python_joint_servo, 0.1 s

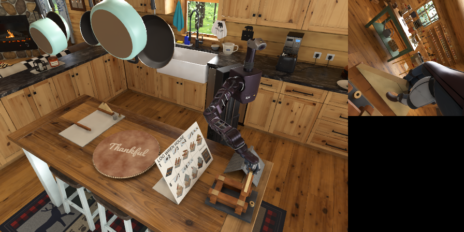R joints 61 62 -40 61 89 -59 -52, 583 -451 1180, 30 -17 -94, 81 56 16, 10, tips 13 29 104, 20 52 105, 5 52 105, -9 36 47, -18 35 43. Torso joints 825. Base. Camera 1045 -1139 2043, -72 40 -58, 49 87 -1
arm.servo_j([1.059, 1.086, -0.706, 1.071, 1.550, -1.032, -0.914])
arm.gripper.move(0.010)
arm.move_thumb(0.013, 0.029, 0.104)
arm.move_index(0.020, 0.052, 0.105)
arm.move_middle(0.005, 0.052, 0.105)
arm.move_ring(-0.009, 0.036, 0.047)
arm.move_little(-0.018, 0.035, 0.043)
torso.move(0.825)
base.move(0.000, 0.000, 0.000)

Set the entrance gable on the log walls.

arm.servo_j([0.946, 1.066, -0.698, 1.040, 1.571, -0.936, -0.971])
arm.gripper.move(0.000)
arm.move_thumb(0.014, 0.041, 0.100)
arm.move_index(0.019, 0.047, 0.103)
arm.move_middle(0.005, 0.047, 0.104)
